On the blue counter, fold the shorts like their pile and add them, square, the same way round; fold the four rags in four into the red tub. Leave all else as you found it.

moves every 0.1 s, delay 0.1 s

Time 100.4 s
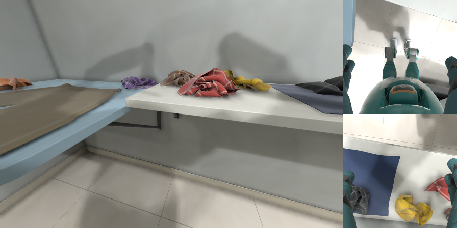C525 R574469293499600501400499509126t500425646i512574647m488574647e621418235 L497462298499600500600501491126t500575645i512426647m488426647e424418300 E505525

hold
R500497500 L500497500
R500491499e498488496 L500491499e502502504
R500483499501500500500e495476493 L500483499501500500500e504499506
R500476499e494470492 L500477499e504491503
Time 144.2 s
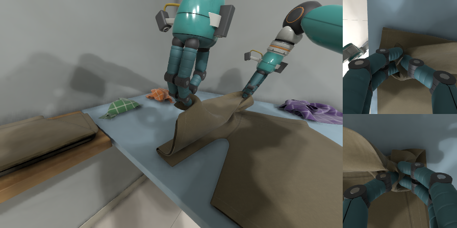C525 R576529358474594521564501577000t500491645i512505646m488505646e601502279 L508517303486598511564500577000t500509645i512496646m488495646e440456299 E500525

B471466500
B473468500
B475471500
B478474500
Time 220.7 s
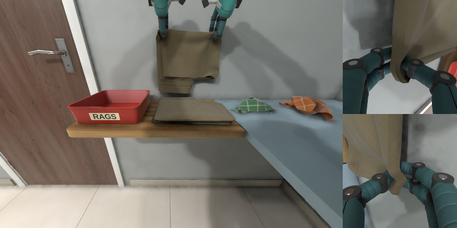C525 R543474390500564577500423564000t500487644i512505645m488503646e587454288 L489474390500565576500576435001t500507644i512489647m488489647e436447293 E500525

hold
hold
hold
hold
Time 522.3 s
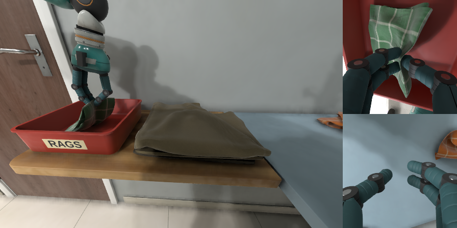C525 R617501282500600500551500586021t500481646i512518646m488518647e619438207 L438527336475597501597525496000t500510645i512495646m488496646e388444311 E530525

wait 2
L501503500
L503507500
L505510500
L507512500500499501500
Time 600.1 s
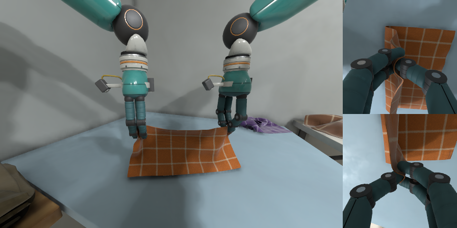C514 R540529327500600494486506599000t500498645i512505647m488503647e593435289 L479531319501600493487507599000t500497643i512499646m488495647e422437287 E495515

R498512518493500499500 L498512515492500500500
R497512517492500499500 L498512515493500500500
R497513517493500499500 L498513515494500499500
R498514517494500499500 L498514514494500499500
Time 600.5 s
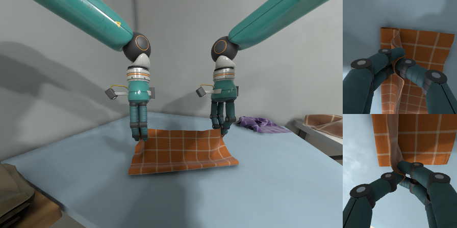C514 R539535334501598482486518597000t500498645i512505647m488503647e586443296 L478537325502598481487519597000t500497643i512499646m488495647e425447291 E495515

R498514515495500500500 L498514513496500500500
R498515514496500500500 L499514512497500500500
R498515514497500500500 L499515512497500500500
R498516514497500499500 L498515512497500500500
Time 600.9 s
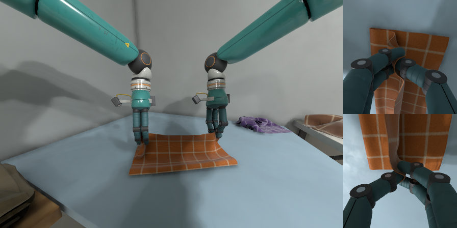C514 R538541341502597475486525596000t500498645i512505647m488503647e579453301 L477543331502597475487525596000t500497643i512499646m488495647e429456294 E495515

R498516515497500499500 L498515512497500500500
R498515514497500500500 L498515512497500500500
R499512511498500500500 L499512510498500500500
R499509508499500499500 L500508507499500500500
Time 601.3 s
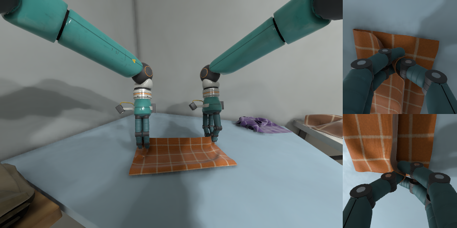C514 R538548347502595470486530594000t500498645i512505647m488503647e571463304 L476549336502595470487530595000t500498643i512499646m488495647e436465296 E495515

L500504503
R500501501500500500500
L499500501500500500500
hold
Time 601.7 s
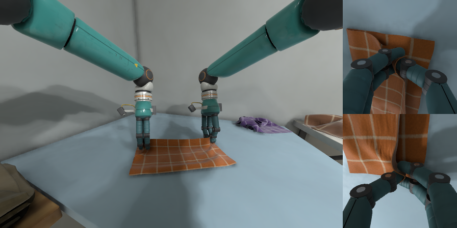C514 R537549348502595469486531594000t500498645i512505647m488503647e568466304 L476551337502595469487531594000t500498643i512499646m488495647e438468296 E495515

hold
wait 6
R500500501t500521486i500481489m500482490 Lt500483488i500515491m500519490
Rt500503495i500496495m500497496 L500500501t500500497i500500497m500504496
Rt500486500i500511498m500512499 Lt500518501i500486500m500490499
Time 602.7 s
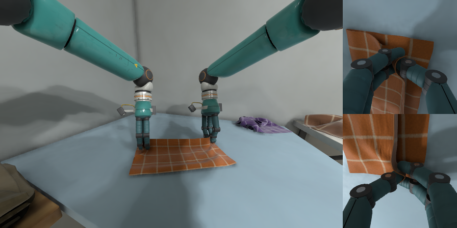C514 R538549348502595469486531594000t500498645i512505647m488503647e567466304 L476551337502595469487531594000t500498643i512499646m488495647e438469296 E495515

R500500501501499500500t500482501i500514499m500516500 Lt500522503i500483501m500486500
Rt500480503i500515501m500518502 L500500500t500526504i500478503m500483501
R500500501t500490501i500509501m500510501 L500500501501500500500t500520503i500482502
Rt500497501i500503501m500503501 Lt500506501i500494501m500496500
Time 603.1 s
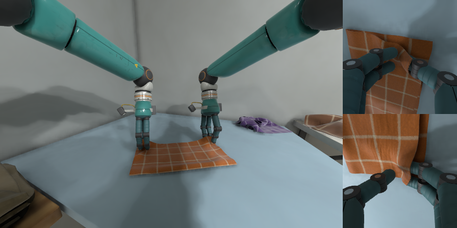C514 R537549349502595470485530594017t500482645i512516646m488517646e568466304 L476551338502595469487531594015t500516645i512485646m488484646e439469296 E495515

R500500501t500501500m500499500 L500500501t500499500i500501500m500501500
R500500501501500500500i500499500e497496501 L500500501t500496500
Re498496500
hold
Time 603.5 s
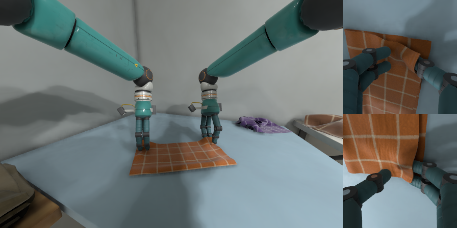C514 R538550349503596471485529594023t500479646i512520647m488520647e567466304 L476551338502595470487530595025t500522646i512480647m488480646e439469296 E495515

hold
hold
hold
R500499505503500500500 L499500505503500500500
